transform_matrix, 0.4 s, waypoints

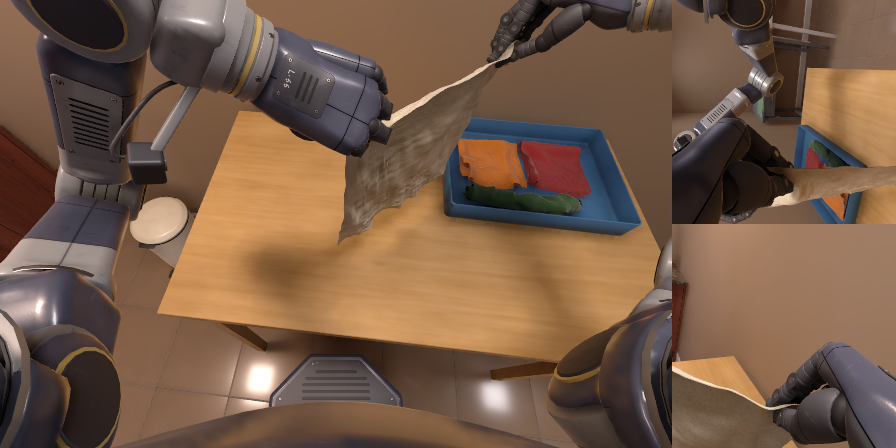R 522 -234 1272, 11 47 -88, 78 51 37, 0, tips 12 43 124, 24 49 125, 5 52 126, -12 47 122, -28 49 109. L 355 -23 1277, 55 -35 -76, 53 85 -1, 0, tips 13 -50 123, 22 -52 126, 4 -51 126, -13 -47 121, -28 -49 110. Base. Head 0 60. Camera 102 1 1521, 50 0 -87, 0 -100 0
right matrix: -0.619 0.778 0.111 0.522 0.723 0.509 0.467 -0.234 0.307 0.369 -0.877 1.272; gripper: 0.000; thumb: 0.012 0.043 0.124; index: 0.024 0.049 0.125; middle: 0.005 0.052 0.126; ring: -0.012 0.047 0.122; little: -0.028 0.049 0.109
left matrix: -0.648 0.529 0.548 0.355 0.398 0.849 -0.348 -0.023 -0.649 -0.008 -0.760 1.277; gripper: 0.000; thumb: 0.013 -0.050 0.123; index: 0.022 -0.052 0.126; middle: 0.004 -0.051 0.126; ring: -0.013 -0.047 0.121; little: -0.028 -0.049 0.110
base: 0.000 0.000 0.000
head: 0.000 1.045

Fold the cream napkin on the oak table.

right matrix: -0.613 0.782 0.113 0.524 0.726 0.501 0.470 -0.238 0.311 0.370 -0.875 1.272; thumb: 0.018 0.071 0.110; index: 0.019 0.034 0.118; middle: 0.005 0.041 0.121; little: -0.028 0.050 0.109
left matrix: -0.654 0.524 0.546 0.354 0.398 0.852 -0.341 -0.021 -0.643 -0.005 -0.766 1.277; thumb: 0.019 -0.076 0.110; index: 0.019 -0.031 0.117; middle: 0.005 -0.041 0.121; little: -0.028 -0.050 0.110
base: -0.050 -0.084 0.201
